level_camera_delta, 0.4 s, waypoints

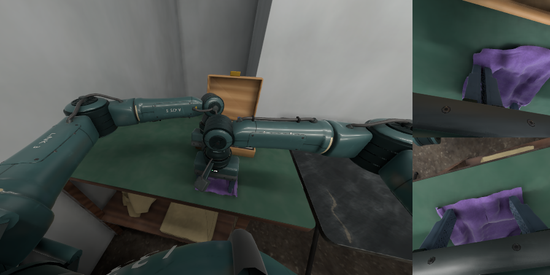R 28 385 239, 1 100 2, -98 0 21, 82. L 5 382 327, -5 97 -22, 98 0 -21, 4. Base. Head 13 39. Camera 405, 0 63 78, 100 0 0

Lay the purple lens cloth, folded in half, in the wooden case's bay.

R500506501 L500506498500500500503 B500500500 E501500
